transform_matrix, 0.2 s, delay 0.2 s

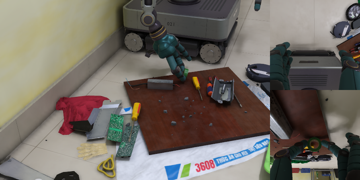R 148 -519 61, 49 13 -86, -25 97 0, 56, tips 0 -46 232, 37 135 227, 0 38 234, -37 135 227. L 449 -46 338, 0 0 -100, 0 -100 0, 202, tips 0 120 232, 37 -117 234, 0 -117 234, -37 -117 234. Camera 572 -2116 963, -34 78 -52, 92 38 -3
right matrix: -0.837 -0.251 0.487 0.148 -0.216 0.968 0.128 -0.519 -0.503 0.002 -0.864 0.061; gripper: 0.056; thumb: 0.000 -0.046 0.232; index: 0.037 0.135 0.227; middle: 0.000 0.038 0.234; ring: -0.037 0.135 0.227
left matrix: 1.000 -0.001 -0.002 0.449 -0.001 -1.000 0.002 -0.046 -0.002 -0.002 -1.000 0.338; gripper: 0.202; thumb: 0.000 0.120 0.232; index: 0.037 -0.117 0.234; middle: 0.000 -0.117 0.234; ring: -0.037 -0.117 0.234

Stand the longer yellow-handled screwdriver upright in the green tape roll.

right matrix: -0.854 -0.251 0.457 0.140 -0.220 0.968 0.121 -0.521 -0.472 0.003 -0.881 0.059; gripper: 0.041; thumb: 0.000 -0.043 0.231; middle: 0.000 0.032 0.233
left matrix: 1.000 -0.001 -0.001 0.449 -0.001 -1.000 0.001 -0.046 -0.001 -0.001 -1.000 0.338
